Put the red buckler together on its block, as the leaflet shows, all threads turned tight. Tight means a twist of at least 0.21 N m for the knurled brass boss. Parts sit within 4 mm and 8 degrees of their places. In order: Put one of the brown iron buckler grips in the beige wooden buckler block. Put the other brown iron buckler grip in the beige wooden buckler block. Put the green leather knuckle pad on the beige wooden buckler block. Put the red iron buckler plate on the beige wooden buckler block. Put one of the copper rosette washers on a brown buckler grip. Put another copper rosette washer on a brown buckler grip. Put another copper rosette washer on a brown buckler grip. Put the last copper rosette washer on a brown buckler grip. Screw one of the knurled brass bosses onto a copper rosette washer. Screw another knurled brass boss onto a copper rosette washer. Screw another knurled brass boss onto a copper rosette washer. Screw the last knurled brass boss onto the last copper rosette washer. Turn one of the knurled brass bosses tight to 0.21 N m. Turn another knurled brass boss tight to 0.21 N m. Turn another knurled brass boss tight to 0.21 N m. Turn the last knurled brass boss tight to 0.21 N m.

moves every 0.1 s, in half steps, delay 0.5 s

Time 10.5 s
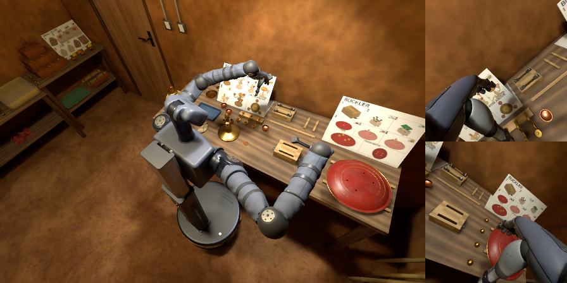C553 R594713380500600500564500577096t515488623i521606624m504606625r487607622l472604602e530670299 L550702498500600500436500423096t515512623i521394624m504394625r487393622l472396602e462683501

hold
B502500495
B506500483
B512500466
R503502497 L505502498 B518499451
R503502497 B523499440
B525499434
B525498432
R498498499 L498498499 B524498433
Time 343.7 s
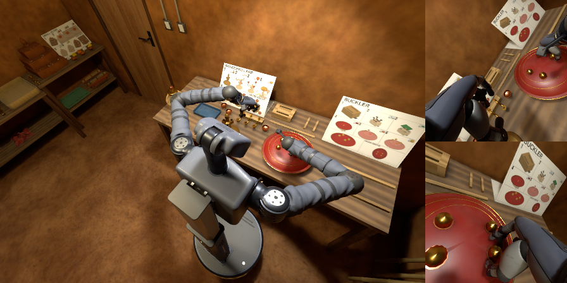C553 R594765423500600504589499545046t514513622i526574629m507574625r490541565l479540556e615700343 L528713457500600500411500455029t516483607i517423608m506456574r490460566l479461560e432687469

R501502494500446500500e513482453
R501500498500440500500t500501500i500499499
R499498502500436500500t501501501
R499498502500434500500
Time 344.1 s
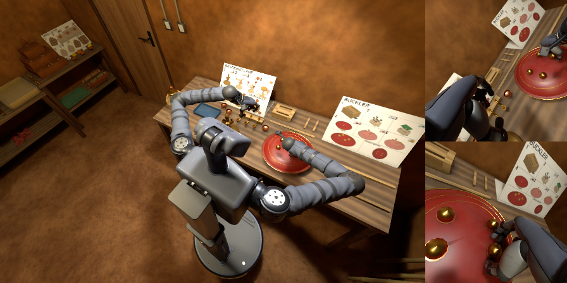C553 R593766421499600500585501553043t514517623i524576626m507574625r490541566l478540559e615700342 L528713457500600500411500455029t516483607i517423608m506456574r490460566l479461560e431687469

R500498500502434501500e504476467
R501500498501434503500
R501500498499436502500
R500500500500438500500
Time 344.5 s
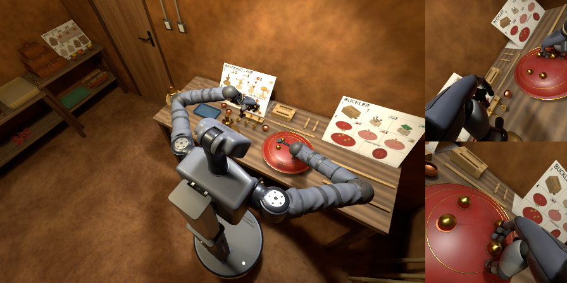C553 R593767420500600499557501582040t514519624i524574626m507574625r490541566l479540559e618697332 L528713457500600500411500455029t516483607i517423608m506456574r490460566l479461560e432688469

R502498501500442500500
R502500501500444500500
R502500501500444500500
R500500500500442500500
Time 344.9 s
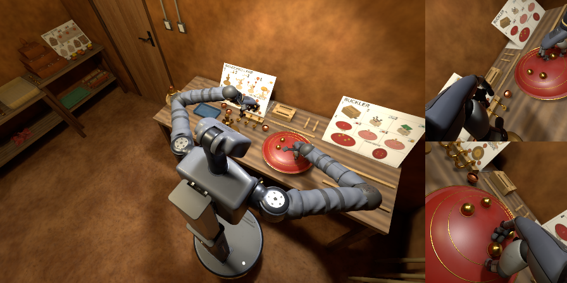C553 R593767420500600499511501599040t515519625i524574625m507574625r490541566l479540559e619692325 L528713457500600500411500455029t516483607i517423608m506456574r490460566l479461560e432687469

R498500499502438501500
R498500499501434503500
R498500499499434502500
R497498501500438500500e492516541
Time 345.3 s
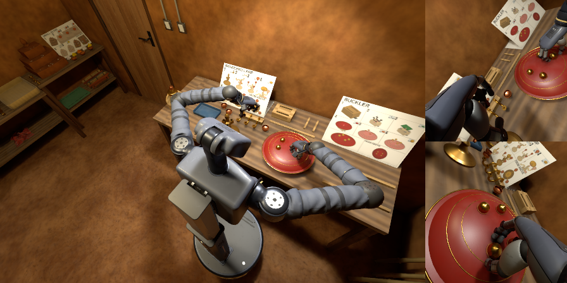C553 R593767420500600499468501595040t515519625i524574625m507574625r490541566l479540559e619689326 L528713457500600500411500455029t516483607i517423608m506456574r490460566l479461560e432687469

R500498500500444500500
R500500500500454500500
R500502500500464500500
R500500500500476500500
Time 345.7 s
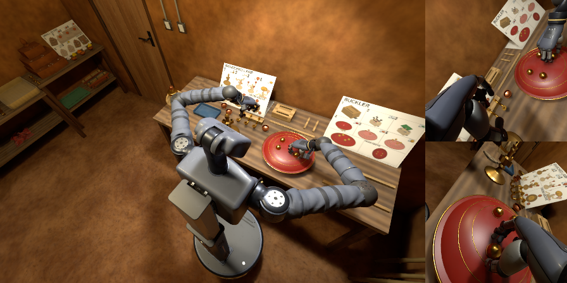C553 R593767420500600499429500571040t515519625i524574625m507574625r490541566l479540559e618695329 L528713457500600500411500455029t516483607i517423608m506456574r490460566l479461560e432687469

hold
hold
hold
R504500500501500498500
